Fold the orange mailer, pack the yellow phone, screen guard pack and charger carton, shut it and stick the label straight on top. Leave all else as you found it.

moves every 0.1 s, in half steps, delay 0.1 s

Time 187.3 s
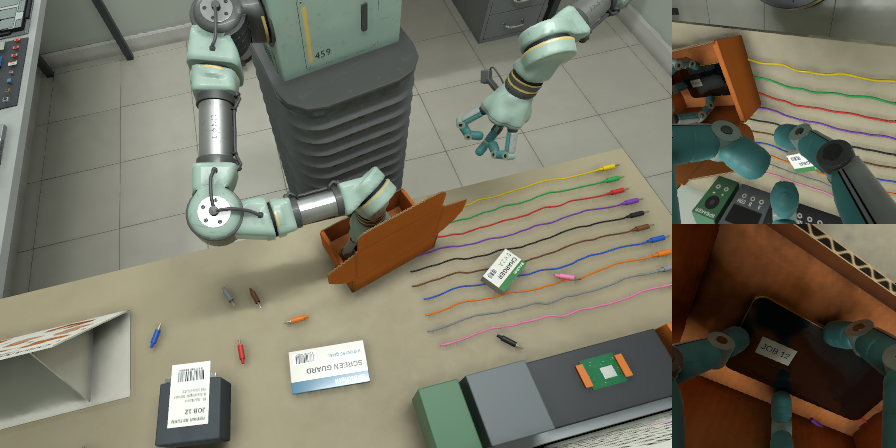C561 R505732366500600500587500549071t500457646i538521646m462521647e437663351 L564687399472595485563529572009t500500647i517490608m483491609e626626461

Rm491506500
R498498501
hold
Rm498501499
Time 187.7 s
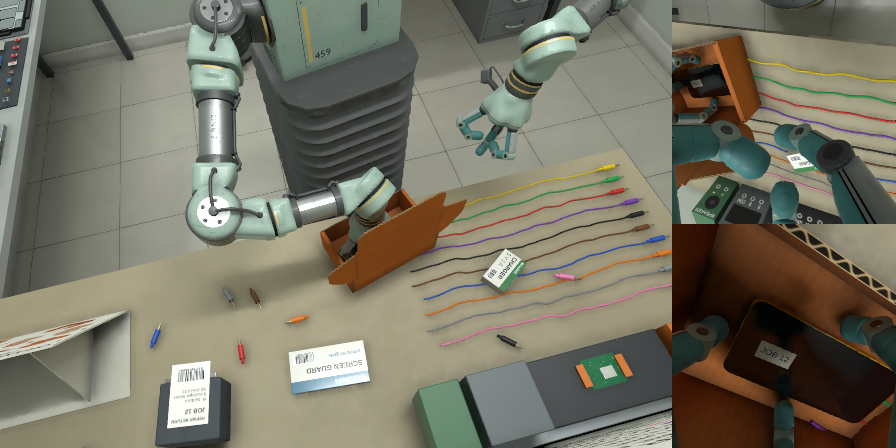C561 R505733366500600500587500549093t500446647i547527646m452528647e437663351 L564687399472595485563529572009t500500647i517490608m483491609e626626461

hold
Rm499501499
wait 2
R498472501m501500500
R498446501
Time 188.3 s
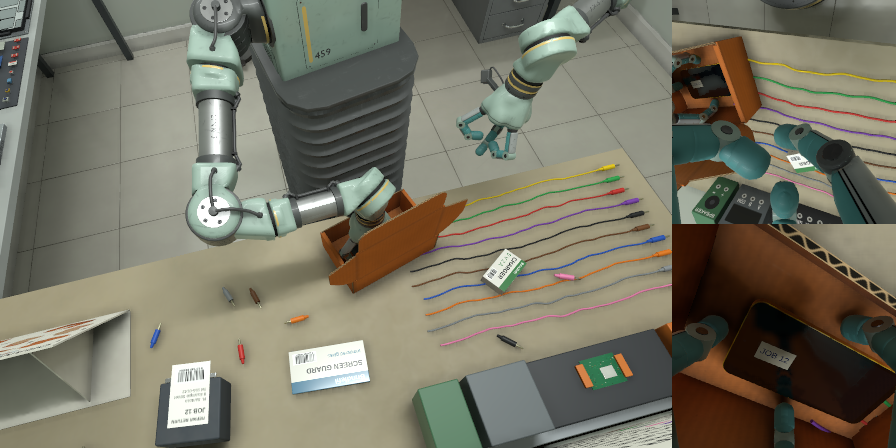C561 R505733366500600500587500549094t500446647i547527646m452528646e437663351 L564687399472595485563529572009t500500647i517490608m483491609e626626461

R498424501m501499500
R498412501
R494396500
R484382494
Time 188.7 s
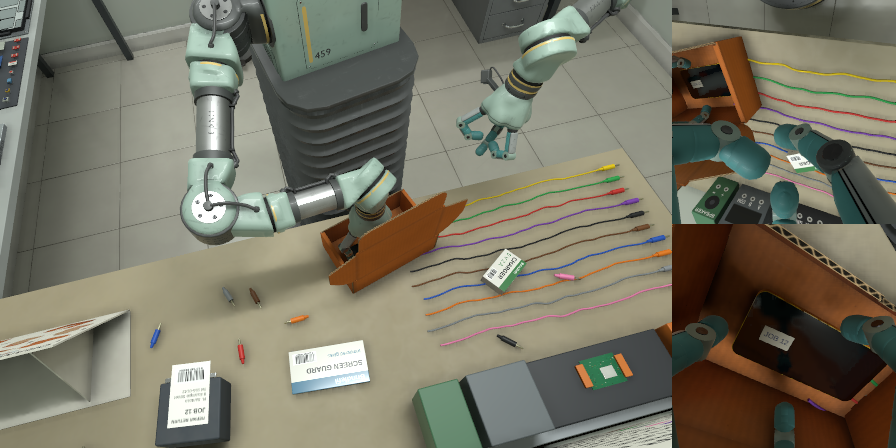C561 R505724366500600500587500549093t500446647i547527646m452528646e437656349 L564687399472595485563529572009t500500647i517490608m483491609e626626461

R457384481500504500500
R428398466500508500500e423424493
R398428450500514500500e393450503
R379456441500518500500e371472514
